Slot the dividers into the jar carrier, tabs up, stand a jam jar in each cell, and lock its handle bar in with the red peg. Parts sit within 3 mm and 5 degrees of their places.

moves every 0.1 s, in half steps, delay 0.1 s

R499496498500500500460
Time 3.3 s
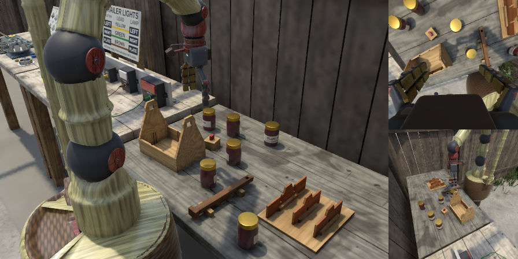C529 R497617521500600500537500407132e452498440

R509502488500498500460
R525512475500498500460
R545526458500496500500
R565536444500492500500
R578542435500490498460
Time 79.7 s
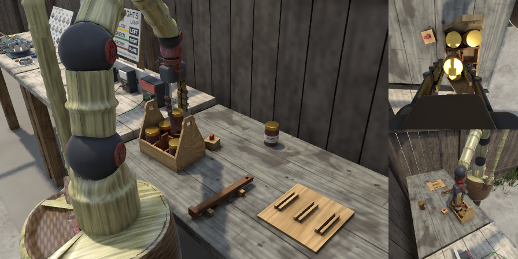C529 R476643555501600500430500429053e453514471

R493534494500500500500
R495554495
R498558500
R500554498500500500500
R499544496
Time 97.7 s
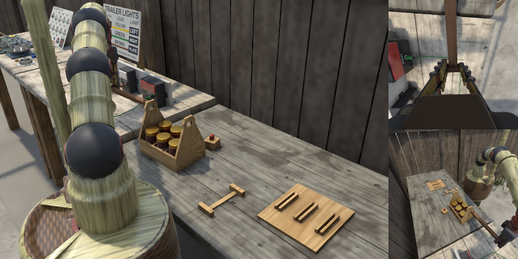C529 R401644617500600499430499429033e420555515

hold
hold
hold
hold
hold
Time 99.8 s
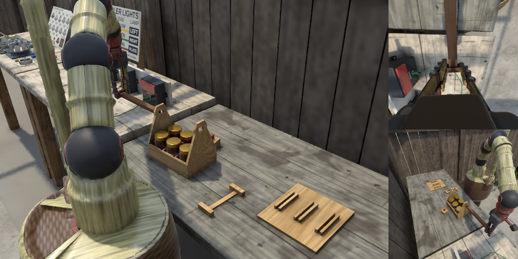C529 R417644601500600504428503431033e430533499

R559500436
R561498435
R561498435
R559498434
R551498443
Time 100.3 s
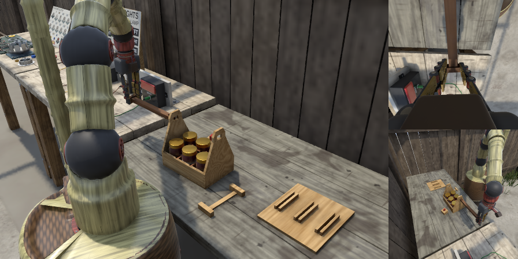C529 R430644587500600504428503431033e435525491

R543498453
R524498471
R510498486
hold
hold
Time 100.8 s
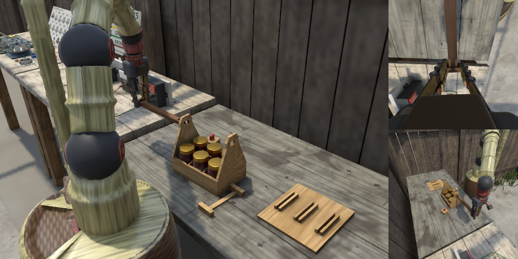C529 R439644579500600503428502431033e439521485

R499496498
R496496501499500498500
R493498502497498497500
R493498502497496497500
R496498501
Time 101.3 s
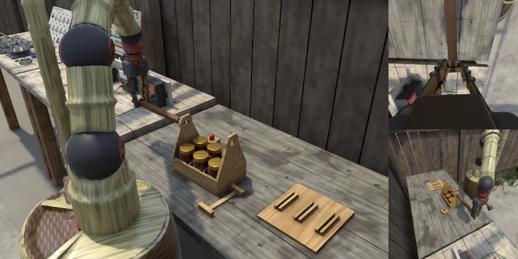C529 R438644579501600502428502430033e438522487

hold
hold
hold
R504496491
R510496484
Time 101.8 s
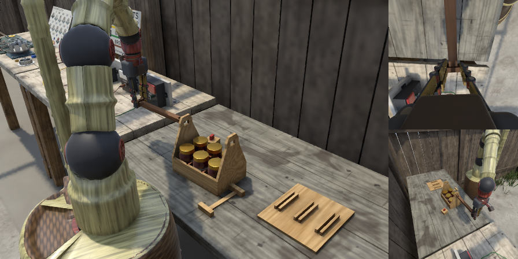C529 R438644579502600501429502429033e438522487

R515494481
R517492480
R526496471
R534496461
R545496449
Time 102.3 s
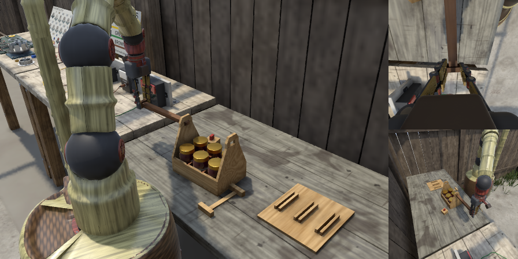C529 R443644574502600501429502429033e441519482

R553494443
R556496440
R556496440
R556496442
R554496441
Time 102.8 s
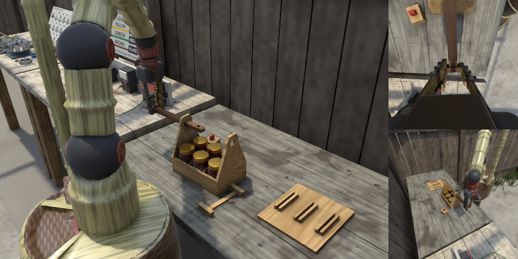C529 R456644561501600502429502429033e446514474

R554496439499500498500
R554496441
R548496448
R537496458
R520496476
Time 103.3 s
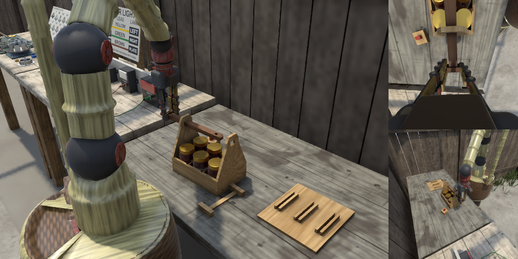C529 R471644546501600502429502429033e451510465

hold
R499498498
R499496498
hold
R507496489
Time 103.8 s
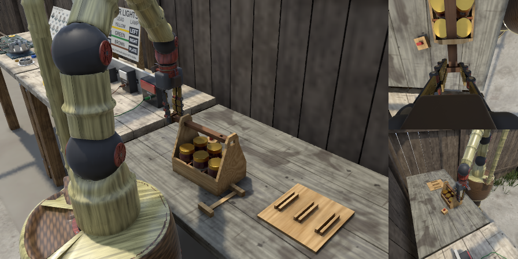C529 R474644544502600501429502429033e451510463

R513498483
R515496481
R517496480
R520496476
R521496474500500500513
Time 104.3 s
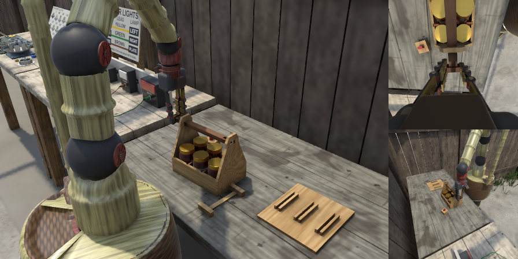C529 R477644540502600501429502429033e452509461

R515496481
hold
hold
hold
hold
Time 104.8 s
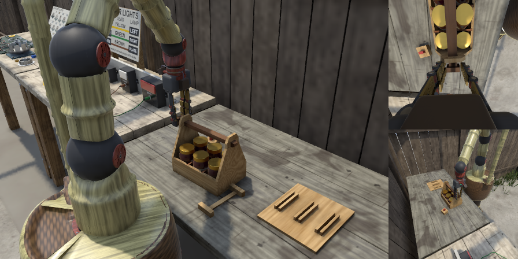C529 R480644537502600501429502430045e453508459

R496496499
R485494509
R474492520500502502500
R469492527
R467492527498502501500
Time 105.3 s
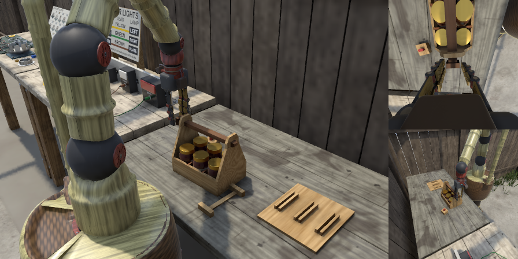C529 R478644539501600501429502430046e453509461

R466492512
R467494492500500502500
R474496473
R483496467
R497496470
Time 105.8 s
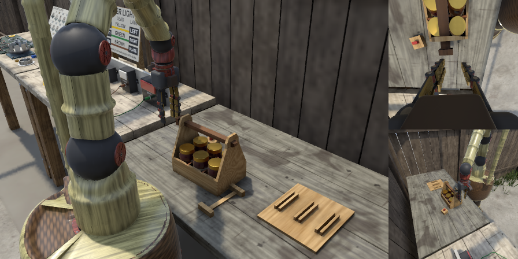C529 R469643541501600500428500430046e450508461

R508498477
R515498483
R516498483
R515496481
R513496481
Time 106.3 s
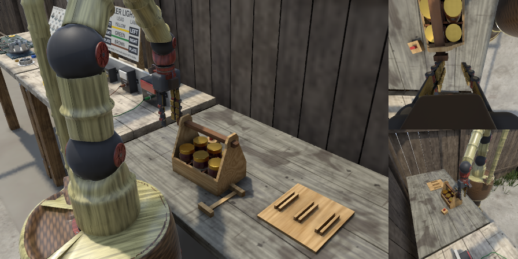C529 R472643535500600500428500430046e450507457

R507496487
R501496494
hold
hold
R493488502
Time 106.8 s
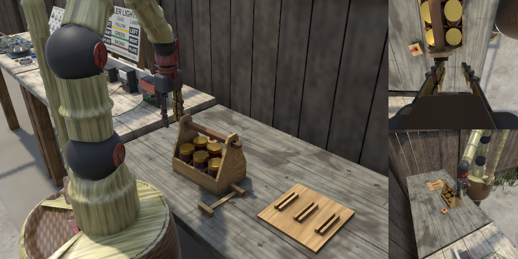C529 R473643534500600500428500430046e451507456

R486476507
R477446494
R474418471
R480402446
R494408426
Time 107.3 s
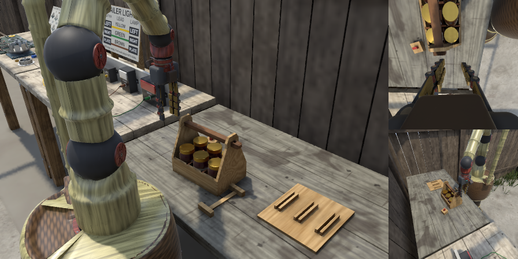C529 R469631531500600500428501430046e446501444

R520436412
R542468403500500502534
R559502401
R569522404500502502500
R573534405503502505500
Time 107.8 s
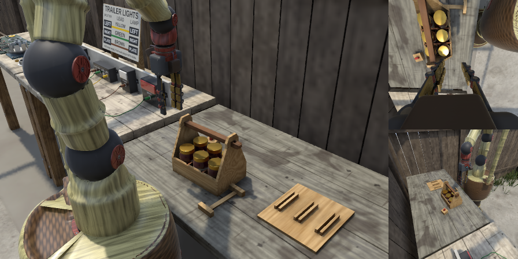C529 R476620510499600502428501430046e443497426

R571534404505504505500
R571534404507504506500
R571534404506506508500
R571534404508506508500
R573536407508506508500
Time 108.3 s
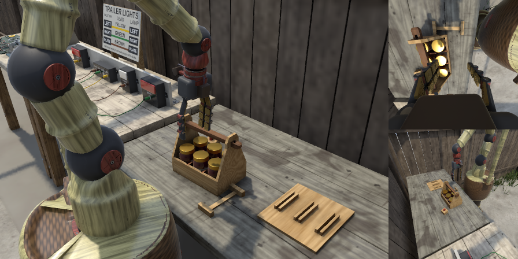C529 R495630486492599508426500433080e443498421

R575542413508506510500
R576552424506506510500
R577570453506506510500
R574584485508504508500
R563590522508504508500
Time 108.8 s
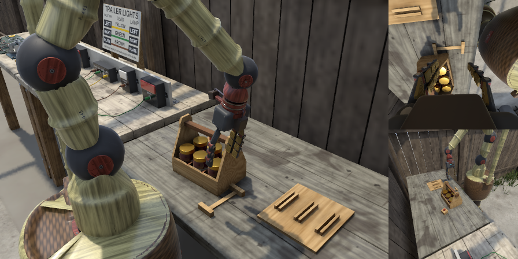C529 R515643467482597518422497437080e460502426

R550588549506506508500
R537582567507506506500
R528574571507504506500
R519556558505502503500
R510538542504502501500
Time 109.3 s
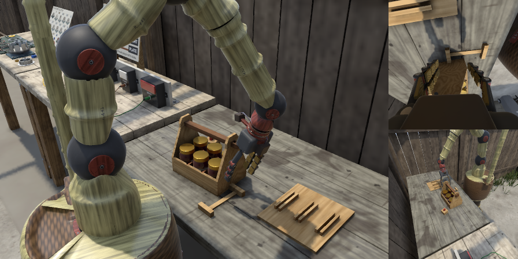C529 R529665480474593524421494440080e489517438

R503516519
hold
R499498498
hold
hold
